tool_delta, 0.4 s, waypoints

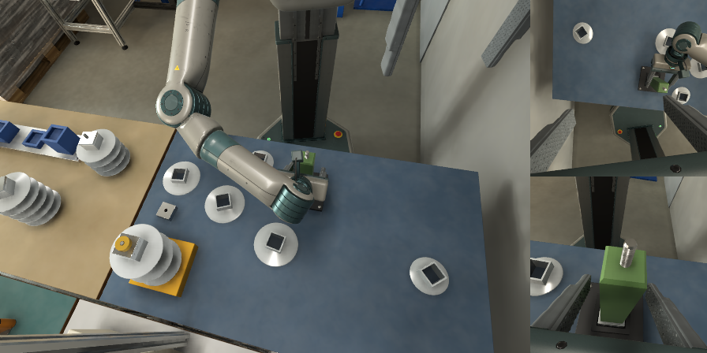R 50 746 410, 18 71 68, 97 0 -26, 80. L 215 306 333, 0 100 0, -100 0 -2, 128. Camera 875, -9 88 46, 100 10 0

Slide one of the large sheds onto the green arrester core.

R467485446479495524500 L500500500500500500500
